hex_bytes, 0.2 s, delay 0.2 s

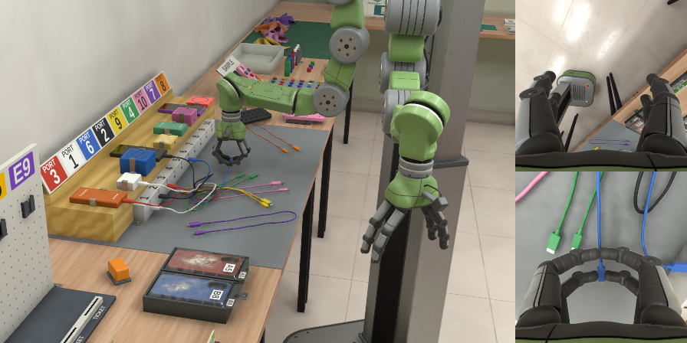R -63 862 1994, 0 100 1, -99 0 15, 0, tips 18 -8 131, 18 5 132, -18 12 131, -18 -12 131. L 294 638 1112, 0 100 0, -93 0 -38, 126, tips 18 74 147, 18 -74 147, -18 -74 147, -18 74 147. Base. Camera 893, 1 41 91, 100 -3 0

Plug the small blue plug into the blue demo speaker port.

87A82271680181B6EBFFC800800800800800800800800800800800800800800800800800800000800800800800800800800800800800800800800800800
